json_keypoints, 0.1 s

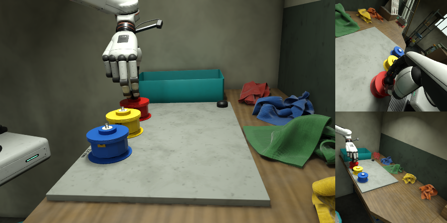R 451 322 905, 1 1 -100, 34 -94 0, 31, tips 21 38 176, 34 91 177, 9 91 178, -14 57 88, -30 57 79. Base. Camera 898 -397 1095, -40 87 -30, 92 40 -5
{"arm": {"points": [449.8, 321.5, 1025.3, 442.7, 346.3, 905.3, 460.3, 298.0, 905.3], "thumb": [21.2, 38.3, 176.2], "index": [33.5, 90.8, 177.3], "middle": [8.9, 91.3, 177.9], "ring": [-13.6, 57.1, 87.7], "little": [-29.6, 56.7, 79.1]}, "base": [0.0, 0.0, 0.000]}

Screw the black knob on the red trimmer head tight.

{"arm": {"points": [451.5, 322.3, 1024.5, 454.2, 340.2, 904.4, 450.0, 303.9, 904.5], "thumb": [22.9, 52.9, 173.3], "index": [32.5, 84.1, 175.5], "middle": [8.7, 83.7, 175.0], "ring": [-13.6, 58.1, 83.7], "little": [-29.6, 57.7, 76.0]}, "base": [0.1, 0.1, 0.000]}
